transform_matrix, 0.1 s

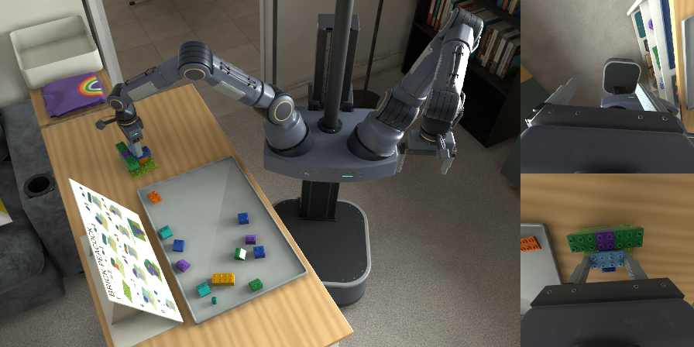R 134 -681 77, 0 0 -100, -79 -61 0, 63. L 387 218 310, 0 0 -100, 0 -100 0, 110. Base. Camera 1352 -136 1348, -66 -6 -75, -7 100 -1
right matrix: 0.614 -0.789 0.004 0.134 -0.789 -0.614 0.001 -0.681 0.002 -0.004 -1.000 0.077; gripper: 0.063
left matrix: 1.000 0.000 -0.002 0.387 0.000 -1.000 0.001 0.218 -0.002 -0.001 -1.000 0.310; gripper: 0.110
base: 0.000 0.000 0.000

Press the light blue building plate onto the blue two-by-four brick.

right matrix: 0.615 -0.789 0.004 0.134 -0.789 -0.615 0.001 -0.681 0.002 -0.003 -1.000 0.070; gripper: 0.053
left matrix: 1.000 0.000 -0.001 0.387 0.000 -1.000 0.000 0.218 -0.001 0.000 -1.000 0.310
base: 0.000 0.000 0.001
